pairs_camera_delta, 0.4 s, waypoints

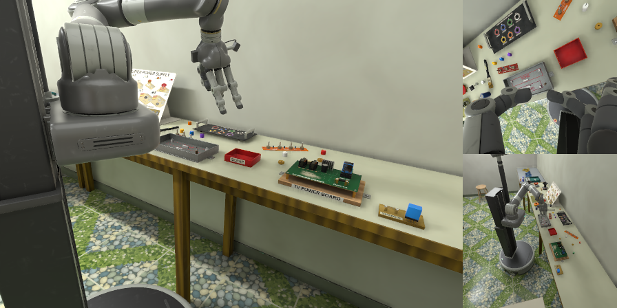R -64 -209 875, -3 71 70, 52 61 -60, 26, tips 0 -27 158, 30 123 159, 0 22 160, -30 124 157. Camera 1171, 5 -93 -36

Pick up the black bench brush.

position x=-65 y=-39 z=+100 rotation rx=+6.6 ry=-18.4 rz=-17.1 grip=+1 thumb thumb_x=+0 thumb_y=+1 thumb_z=+0 index index_x=+0 index_y=+3 index_z=-2 middle middle_x=+0 middle_y=+2 middle_z=+0 ring ring_x=+0 ring_y=+0 ring_z=+0
